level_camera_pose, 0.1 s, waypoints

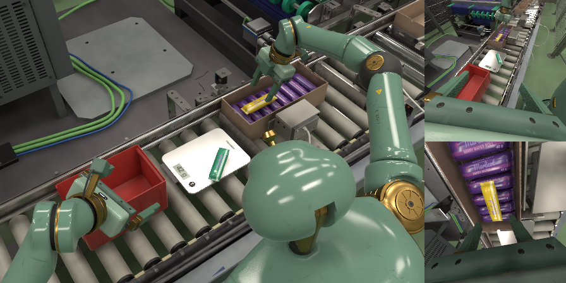R 140 897 999, -33 94 -4, 57 16 -80, 60. L -165 713 508, 37 57 74, 78 25 -58, 110. Camera 1031, -1 75 66, 100 1 0
R535724500467594496557516420060 L459678377537557574578525442110

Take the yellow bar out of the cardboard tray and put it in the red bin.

hold
